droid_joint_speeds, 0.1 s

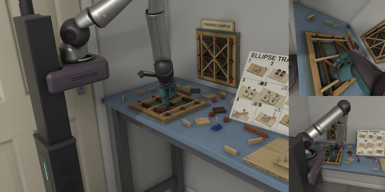R joints 45 61 15 115 -91 -20 9, 408 -89 921, -5 -5 -100, 71 70 -7, 13, tips 15 32 125, 23 59 124, 6 60 124, -10 41 66, -21 39 60. Torso joints 889. Base. Camera -475 -1225 1508, 53 78 -35, 81 -59 -8

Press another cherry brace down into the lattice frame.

[-0.06, -0.30, -0.05, 0.14, -0.28, -0.08, 0.41, 0.81, 0.000, 0.000, 0.000, 0.000, 0.012, 0.010, 0.000, 0.000, 0.000, 0.000, 0.000, 0.000, 0.000, 0.000, 0.000, 0.001, 0.000, 0.000, 0.00]
